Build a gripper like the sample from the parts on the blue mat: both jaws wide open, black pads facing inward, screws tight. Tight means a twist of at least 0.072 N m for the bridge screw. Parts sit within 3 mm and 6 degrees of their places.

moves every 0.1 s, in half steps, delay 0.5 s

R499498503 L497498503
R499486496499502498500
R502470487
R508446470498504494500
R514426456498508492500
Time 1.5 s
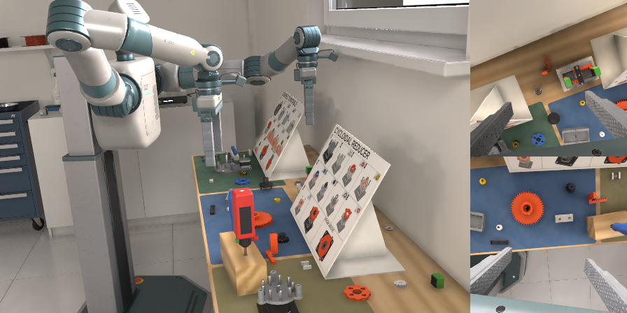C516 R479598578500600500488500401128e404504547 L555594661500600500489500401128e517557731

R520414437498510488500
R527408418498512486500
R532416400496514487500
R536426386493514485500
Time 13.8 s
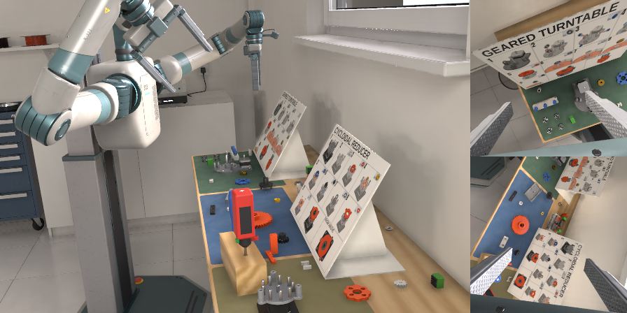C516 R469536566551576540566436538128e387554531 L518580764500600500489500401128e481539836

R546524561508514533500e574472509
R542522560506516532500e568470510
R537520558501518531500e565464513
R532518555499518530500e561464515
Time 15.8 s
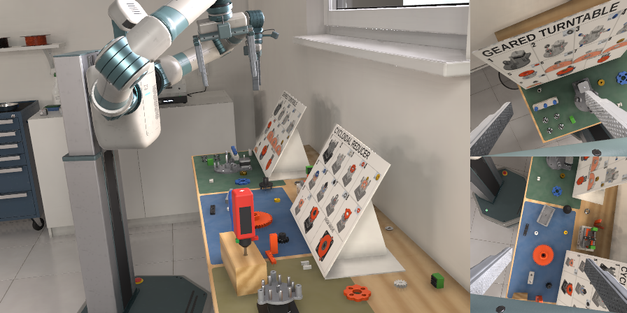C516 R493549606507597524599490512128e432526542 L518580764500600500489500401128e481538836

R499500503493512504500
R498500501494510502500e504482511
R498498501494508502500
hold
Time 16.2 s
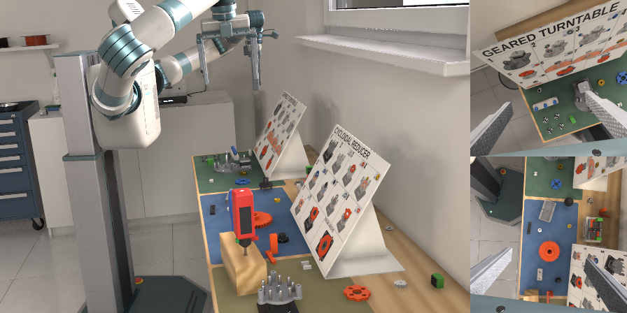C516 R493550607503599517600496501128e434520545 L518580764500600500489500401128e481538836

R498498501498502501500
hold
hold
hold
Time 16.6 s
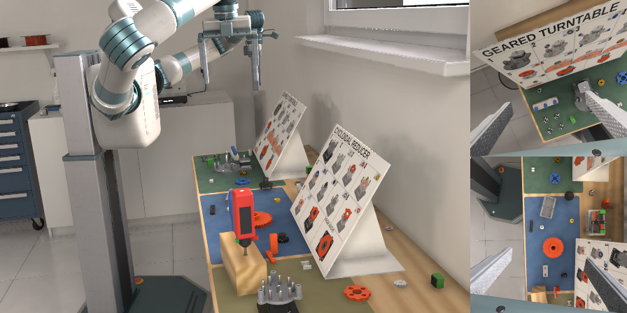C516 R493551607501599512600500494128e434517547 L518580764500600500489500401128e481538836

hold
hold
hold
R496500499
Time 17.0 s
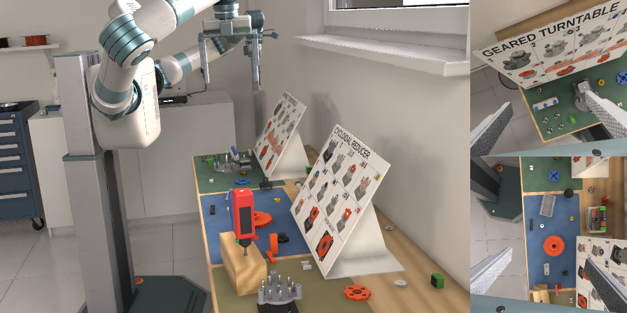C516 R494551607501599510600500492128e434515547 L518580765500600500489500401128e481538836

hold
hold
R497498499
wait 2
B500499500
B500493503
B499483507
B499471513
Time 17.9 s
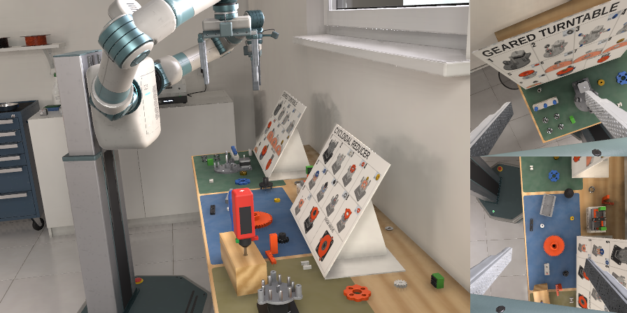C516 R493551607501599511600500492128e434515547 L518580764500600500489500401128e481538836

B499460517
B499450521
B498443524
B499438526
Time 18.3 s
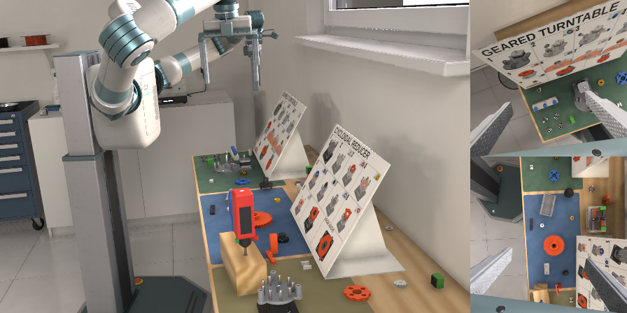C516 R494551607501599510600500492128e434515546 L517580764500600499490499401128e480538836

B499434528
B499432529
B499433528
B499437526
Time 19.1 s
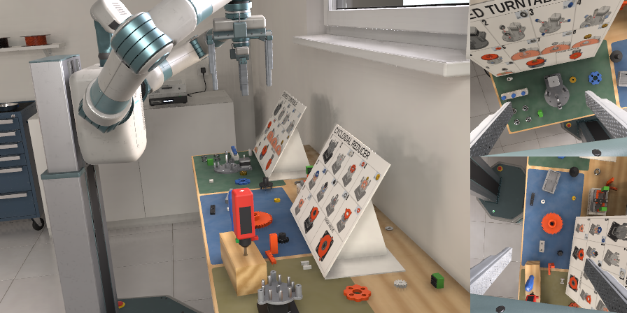C516 R501551575499599510600500506128e449515510 L503580734500600500504500400128e458538803

B499479509
B500491504
hold
hold
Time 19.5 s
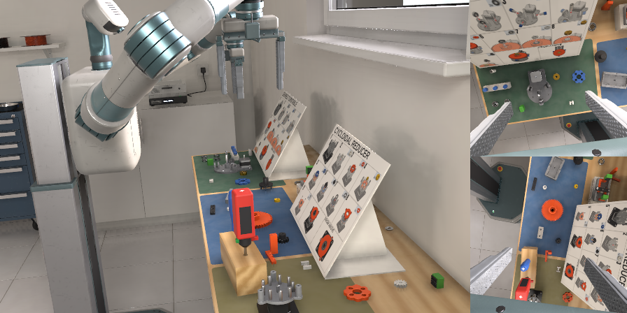C516 R507551559499599511599500513128e460515491 L498579718500600500511500401128e447538783

hold
hold
hold
hold
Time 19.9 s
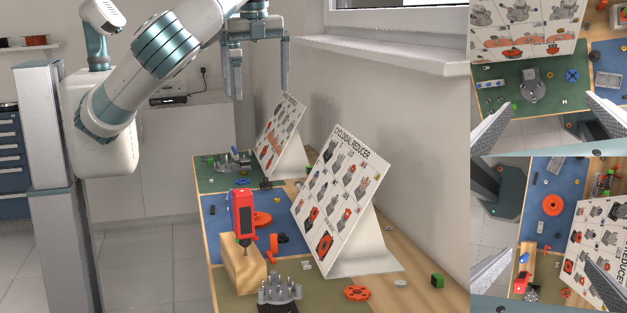C516 R509551554499599511599500515128e465515483 L496579713500600500513500401128e443538775

hold
hold
R509510485500500500460
R522526466500500500460
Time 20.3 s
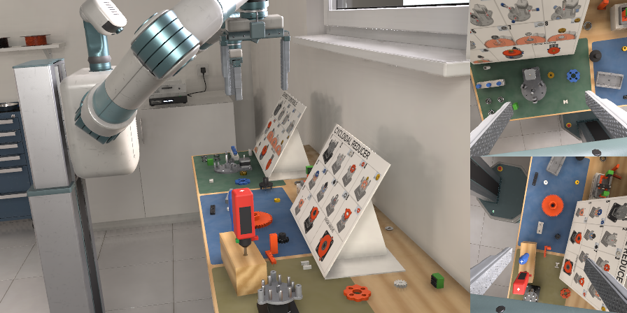C516 R509551555499599510599500515128e465515483 L496580714500600500513500401128e443538775

R536552443500500500460
R547572429500500500460
R557590416500500500460e490562465
R560600410500500498486e488562467
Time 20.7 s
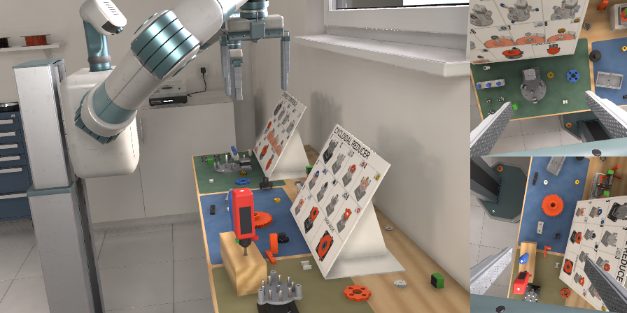C516 R509551555499599510599500515128e465515483 L496580714500600500513500401128e443538775

R562604406e488562469
R562606406e492560474
R564606406e495552480
R564606406
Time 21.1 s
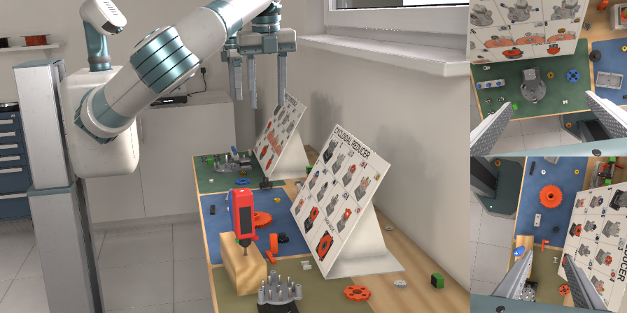C516 R516561545498599511599500515046e464522479 L496580714500600500513500401128e443538775

R564604406
R564604406
R566604405
R568606407
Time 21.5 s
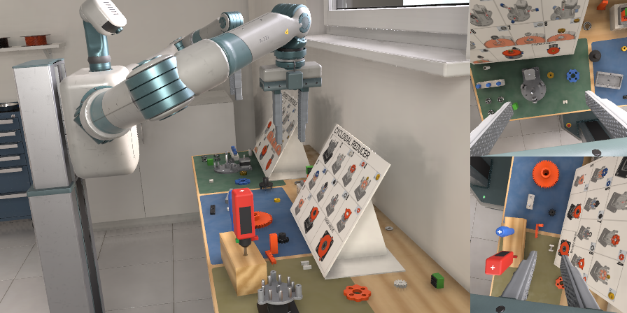C516 R527579529498599511599500515042e462533473 L496579714500600500513500401128e443538775

R575606417e544526521
R584608430498502498500e563524536
R597606449e580526553
R606604467e597538570
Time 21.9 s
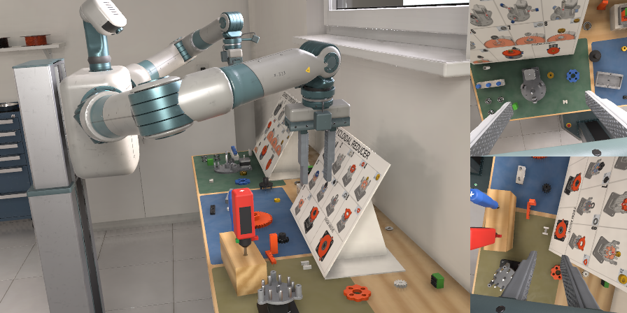C516 R537596514498599511599501515042e462542471 L496580714500600500513500401128e443538775

R611602485e608546587
R610600499
R593592512
R571582519
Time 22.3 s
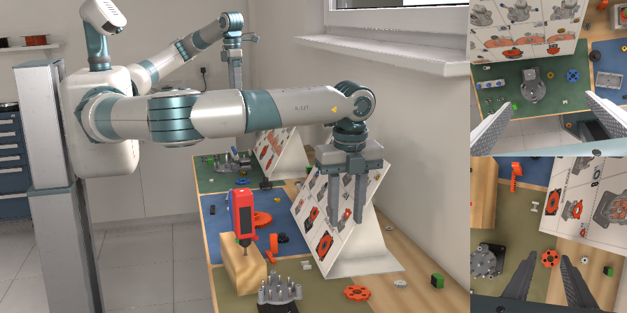C516 R552618497497599511599501515042e468547474 L496579714500600500513500401128e443538775

R545566519
R525550514
R511528509
hold
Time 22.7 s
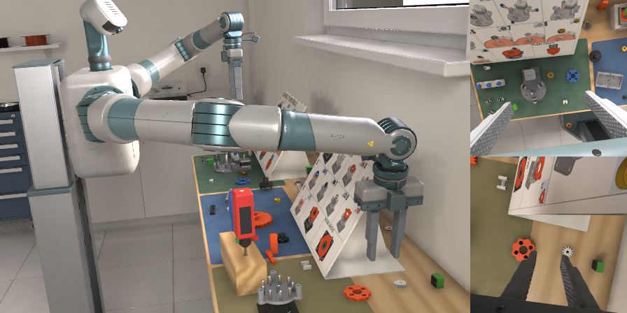C516 R571637494497599511599501515042e486555488 L496579714500600500513500401128e443538775

hold
hold
hold
hold
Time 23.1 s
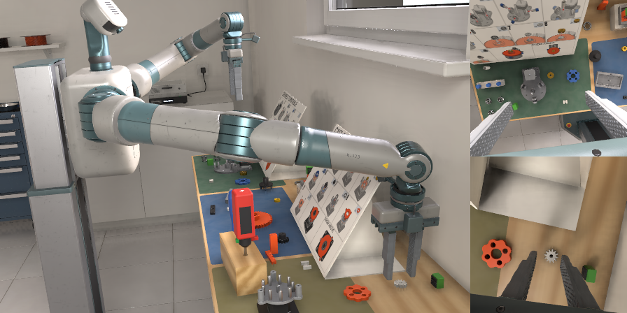C516 R579649496498599511599501514042e497565500 L496580714500600500513500401128e443538775

hold
R496496502
hold
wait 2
R498500502500490500500
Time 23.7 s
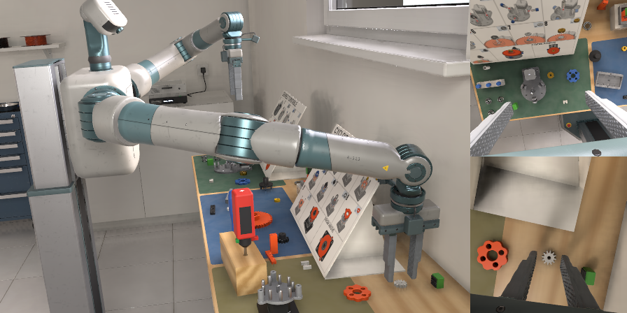C516 R580650497498599510599500515042e498566501 L496580714500600500513500401128e443538775

R498504502500480500500
R498508502500472500500
R498512500498472500500
R498516500498478500500
R496520502500486500500
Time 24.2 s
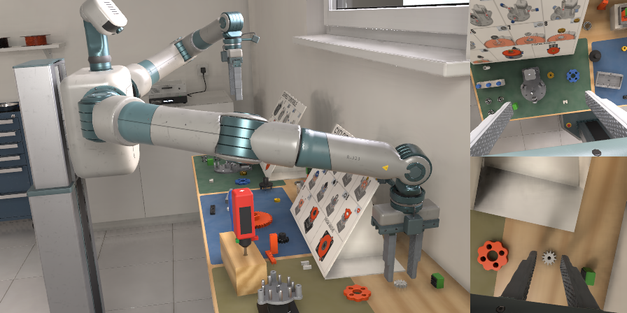C516 R580649497498599510599500515042e497565501 L496580714500600500513500401128e443538775

R496514500
hold
hold
R496498502
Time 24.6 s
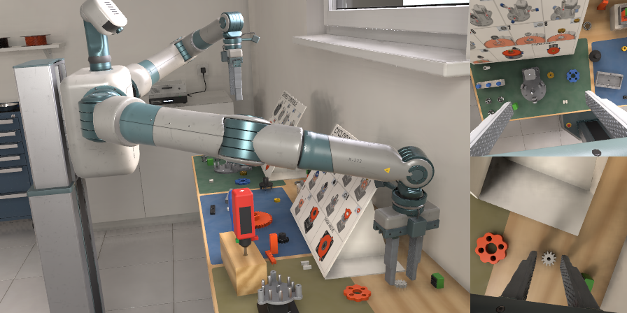C516 R580651497497599510595500530042e499567503 L496580714500600500513500401128e443538775

hold
hold
R498498500498500498477
hold
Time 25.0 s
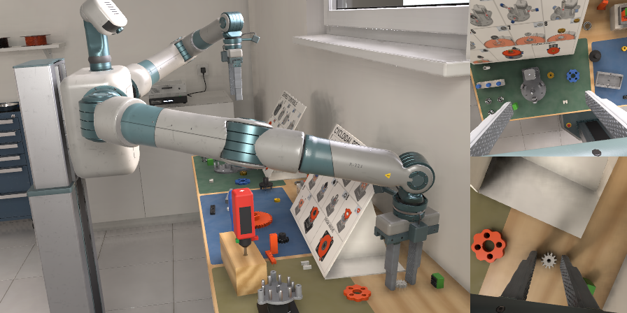C516 R580654497496599510594500534042e500569505 L496580714500600500513500401128e443538775

R496498500500500500500
hold
R496494502
R492476499500500500492
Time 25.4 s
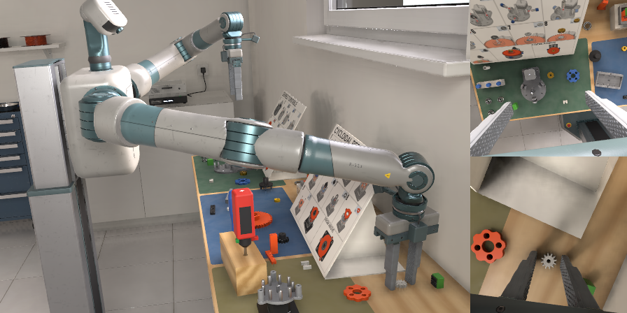C516 R580654497496599510594500534042e500569505 L496580714500600500513500401128e443538775

R486452495e485464479
R469422486
R457400481
R444382474
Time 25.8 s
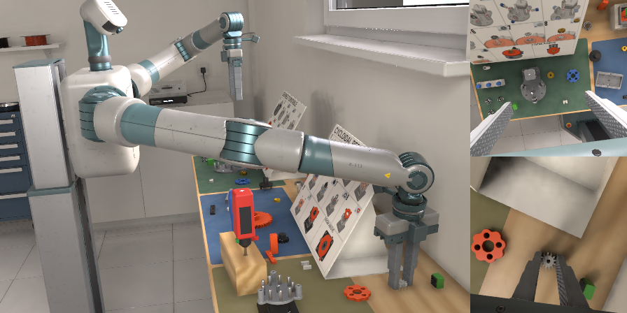C516 R580654497496599510594500534026e500569505 L496580714500600500513500401128e443538775

R438370474e442432438
R436364478500492500500e440432444
R437364488500480502500e449438459
R441374510500456502500e464448474
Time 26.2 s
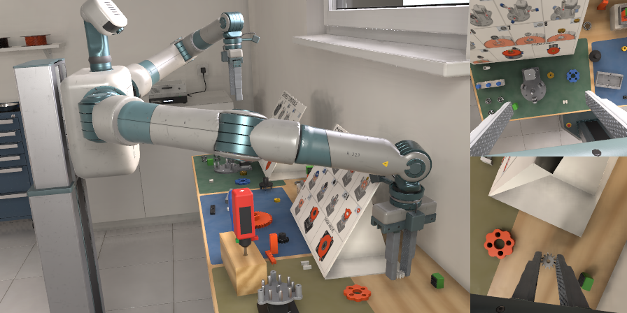C516 R577645495497600509594500534026e497564500 L496580714500600500513500401128e443538775

R444390532500434502500e475454486
R448416558500426502500
R447444576500430502500
R442482598500444502500
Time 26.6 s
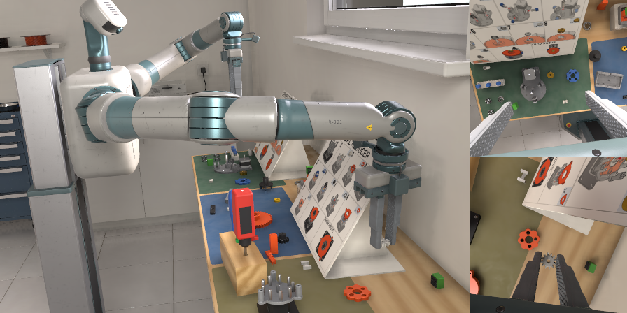C516 R567623491497600509593499536026e485551487 L496579714500600500513500401128e443538775

R435512613500458502500
R432532623502468502500e496508494
R430540629502472502500e504504502
R430542629502474502500e513504509
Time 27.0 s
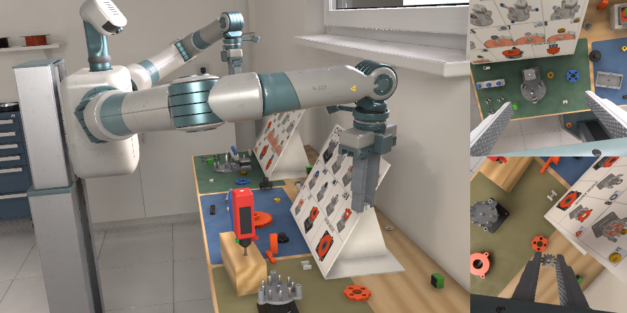C516 R558605497494600507574500568026e477542481 L496579714500600500513500401128e443538775

R429542631502474502500e519502515
R429544631502474502500
R429544631502474502500
R431544631502474502500
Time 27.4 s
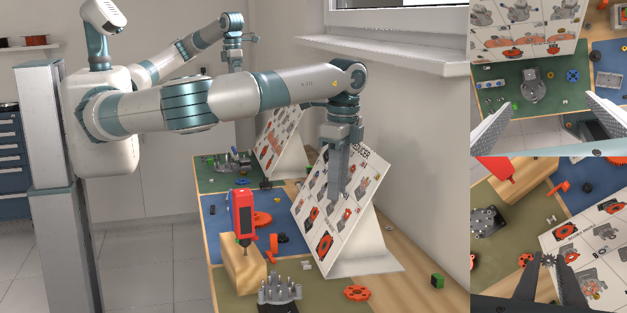C516 R547607516492600504554501584026e474542479 L496580714500600500513500401128e443538775

R431544631502474502500e553502549
R431544631502474502500e560502558
R429544631502474502500e565502566
R428544629502474502500e569506578
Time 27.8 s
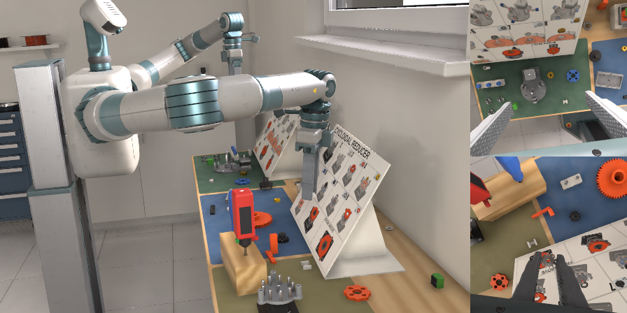C516 R535615539492600502540501592026e476543480 L496580714500600500513500401128e443538775

R430546629502474502500e572508585
R430544629502474502500e575514599
R430544629502476502500e573514607
R430542629502476500500e572520619
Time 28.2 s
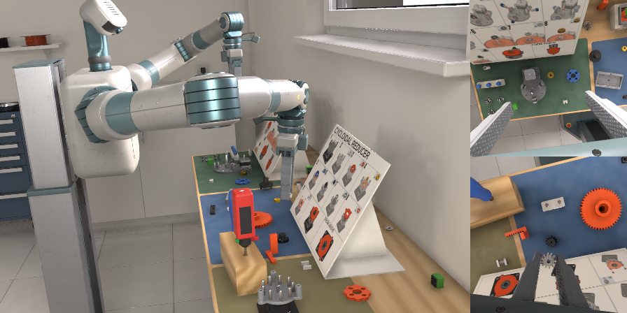C516 R523623562491600501525501597026e484543488 L496580714500600500513500401128e443538775

R430544627502474500500e567518626
R432542629502474500500
R437540631502476500500
R445536636502480500500
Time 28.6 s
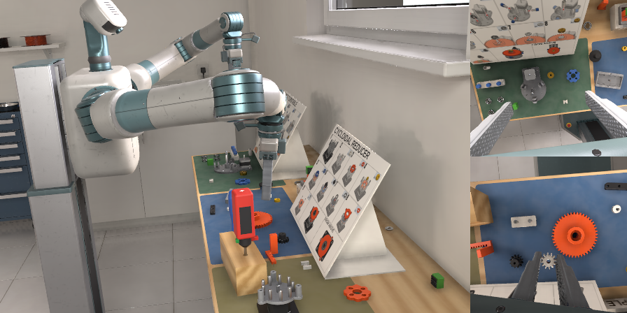C516 R511631584490599499509501600026e496544502 L496580714500600500513500401128e443538775

R455532637502484500500
R467526639502488500500e524528653
R477518634502492500500e513518641
R486512619502494500500
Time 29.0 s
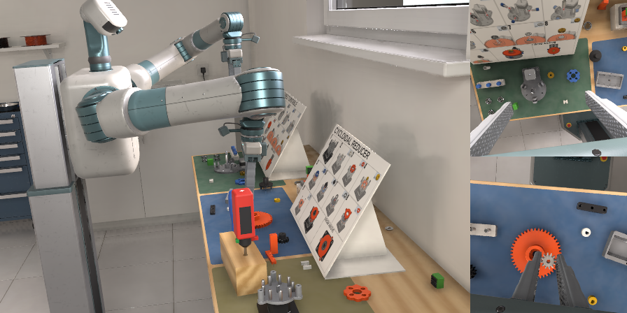C516 R499639607490599498493502600026e509546524 L496580714500600500513500401128e443538775

R494508597
R498512564
R500518536
R499516514
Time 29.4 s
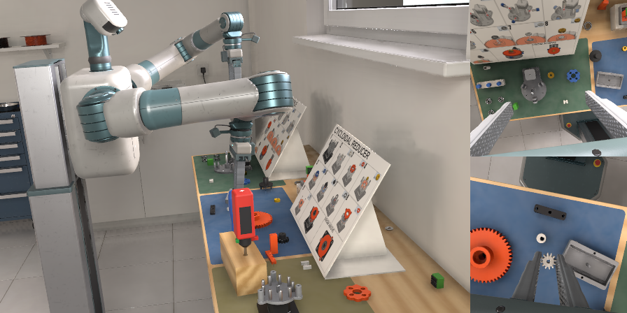C516 R492644632490599497484502599026e516552552 L496580714500600500513500401128e443538775

hold
hold
hold
hold
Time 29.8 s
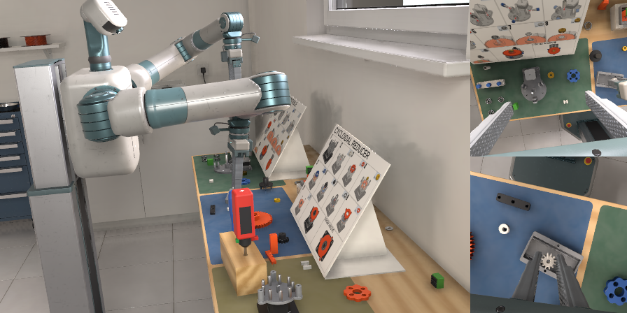C516 R491646648490599497482501598026e517554571 L496580714500600500513500401128e443538775

hold
R500500496
R502500496
hold
hold
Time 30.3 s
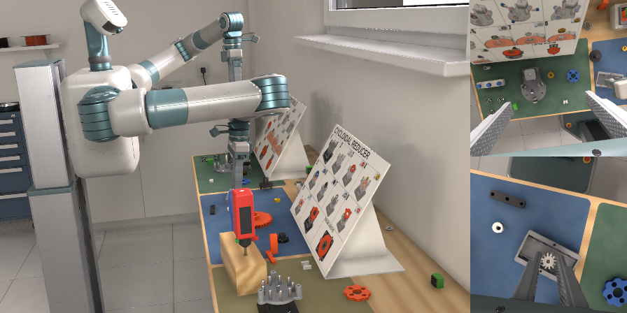C516 R491649650490599497482501598026e517556573 L496580714500600500513500401128e443538775

hold
R498498496502502500500
R496498496
R496500496502502500500
R498504498500502500500
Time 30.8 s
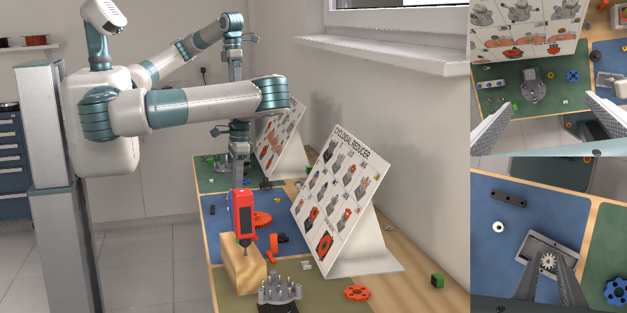C516 R492649650490599497482501598026e517556572 L496580714500600500513500401128e443538775

R498510498
R498512498
R500516498
R500514498
R498510498
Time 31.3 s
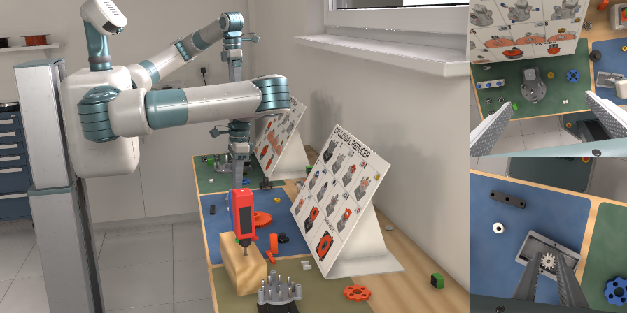C516 R491649649490599498483500598026e517557572 L496580714500600500513500401128e443538775

hold
hold
hold
hold
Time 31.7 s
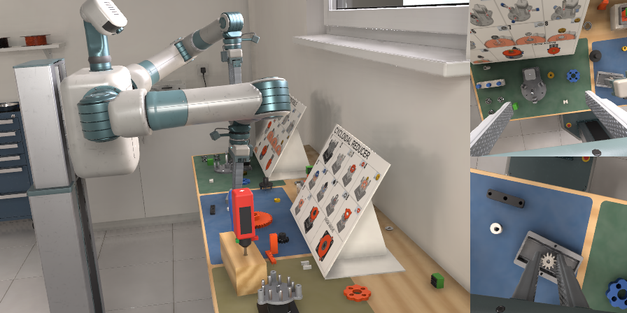C516 R491651649490599498483500599026e517558572 L496580714500600500513500401128e443538775

R500498498500500500514
R500498498500500500508
hold
hold
R498492498
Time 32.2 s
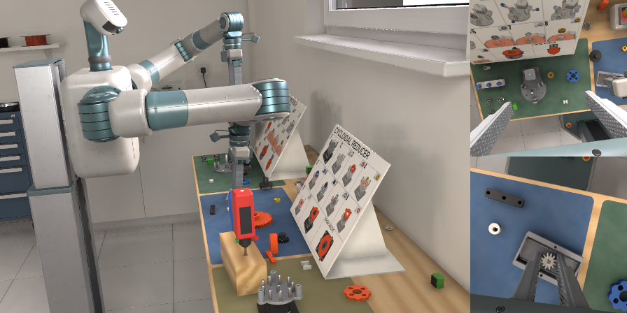C516 R491652649490599498483500599026e517559572 L496580714500600500513500401128e443538775

R498478498
R504460502502502500500
R517444509502506498500e498466500
R537440518500522498500e498460500
R560440528498546498500e496460506
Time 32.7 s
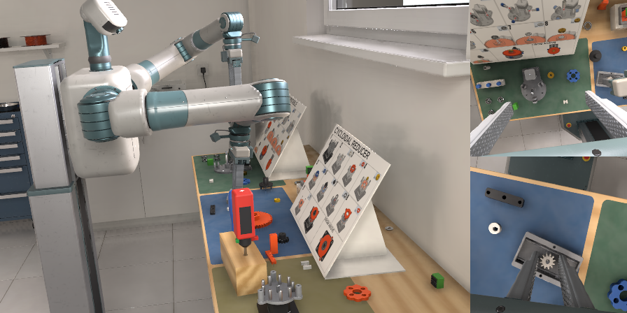C516 R491652649490599498483500599034e517559572 L496580714500600500513500401128e443538775

R574452533498568496500e497472510
R582468535498580496500e495480518
R582480535498584494500
R582488533500586494500
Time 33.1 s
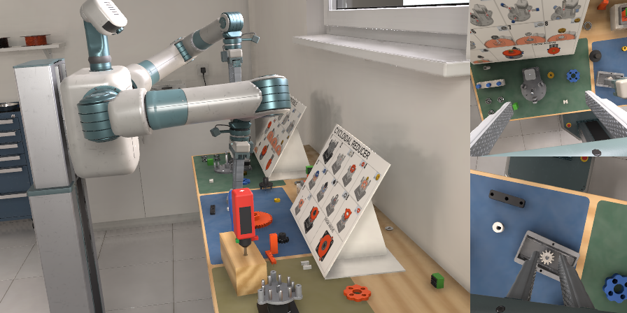C516 R492647650490599499485500599034e517556571 L496580714500600500513500401128e443538775

R582488533500586494500
R584488530500588494500e496494530
R586486526498586494500e495494538
R588482524498586494500e493490541
